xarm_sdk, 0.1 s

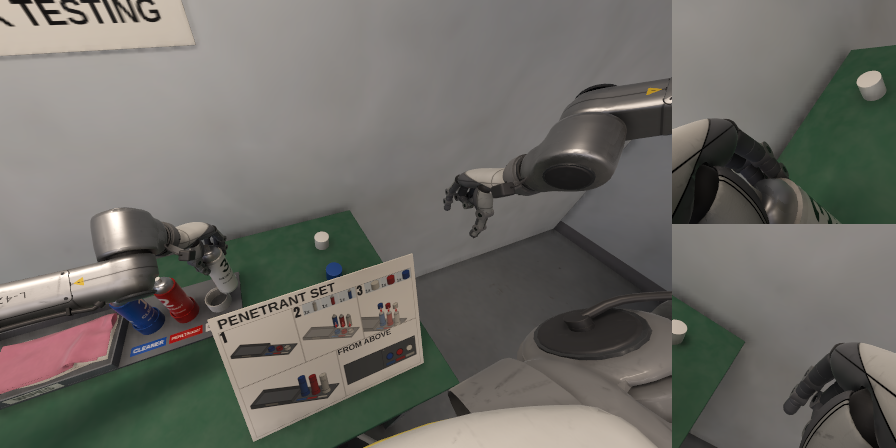R 395 -431 321, 0 0 -100, 99 -12 0, 48, tips 11 7 134, 16 95 136, 7 47 80, -11 43 71. L 595 112 192, 0 0 -100, -86 51 0, 44, tips 14 -21 134, 25 -81 135, 6 -81 136, -12 -75 132. Base. Head -22 44. Camera 131 -33 684, 67 -27 -70, -37 -93 0
right.set_servo_cartesian([394.5, -430.5, 321.2, 179.8, 0.0, 83.0])
right.set_gripper_position(394)
right.move_thumb(11.4, 6.8, 134.2)
right.move_index(16.2, 94.6, 135.5)
right.move_middle(7.0, 47.3, 80.0)
right.move_ring(-10.5, 43.0, 71.0)
left.set_servo_cartesian([594.5, 112.0, 191.7, 179.9, -0.1, -120.8])
left.set_gripper_position(361)
left.move_thumb(13.7, -20.9, 133.8)
left.move_index(24.7, -81.3, 135.2)
left.move_middle(6.0, -80.9, 135.5)
left.move_ring(-11.8, -74.5, 131.6)
base.move(0.0, 0.0, 0.0)
head.move(-21.9, 44.0)

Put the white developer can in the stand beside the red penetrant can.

right.set_servo_cartesian([394.3, -430.4, 321.4, 179.8, 0.1, 83.0])
right.set_gripper_position(390)
right.move_thumb(11.5, 7.3, 134.1)
right.move_ring(-10.5, 43.0, 71.1)
left.set_servo_cartesian([593.4, 139.6, 190.6, 180.0, -0.2, -120.8])
left.set_gripper_position(241)
left.move_thumb(13.7, -52.9, 124.8)
left.move_index(23.2, -61.6, 130.2)
left.move_middle(5.7, -69.4, 132.2)
base.move(0.1, 0.0, 0.0)
